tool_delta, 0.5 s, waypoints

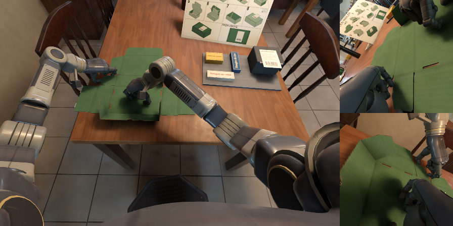R -139 580 391, -2 100 -9, -93 2 38, 31, tips 16 15 107, 16 79 107, 6 44 74, -10 40 66, -21 39 60. L -306 579 526, -1 97 23, -88 10 -47, 31, tips 14 -15 107, 16 -78 108, 6 -44 74, -10 -40 66, -21 -39 59. Base. Head -9 60. Camera 1339, 0 87 50, 100 0 0

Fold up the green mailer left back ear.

R500498517502501499505t498498501i499506502m500500500r500500500l500500500 L503493498501501500499t504499499i500501500m500500500r500500500l500500500 B500500500
